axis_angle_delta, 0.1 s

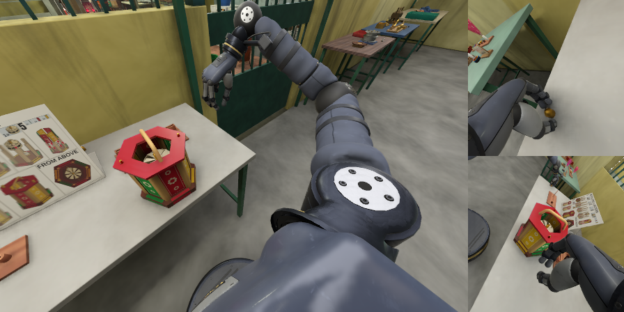R 481 -320 271, 0 0 -100, 17 99 0, 14, tips 15 32 124, 24 61 126, 7 61 125, -10 40 66, -21 40 59. L 543 704 17, 0 0 -100, -66 -75 0, 28, tips 15 -25 125, 24 -68 126, 6 -68 125, -10 -40 66, -21 -39 59. Base. Camera 109 -52 537, 49 -44 -75, -66 -75 0

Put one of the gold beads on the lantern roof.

right position: 0.0 0.0 0.0; gripper: 1.3; thumb: 0.0 0.0 0.0; index: 0.0 0.0 0.0; middle: 0.0 -0.1 0.0; ring: 0.0 0.0 0.0; little: 0.0 0.0 0.0
left position: 0.0 -0.1 -0.1; gripper: 2.8; thumb: -0.1 0.0 0.0; middle: 0.0 0.0 0.1; ring: 0.0 0.0 0.0; little: 0.0 0.0 0.0
base: 0.0 0.0 0.0
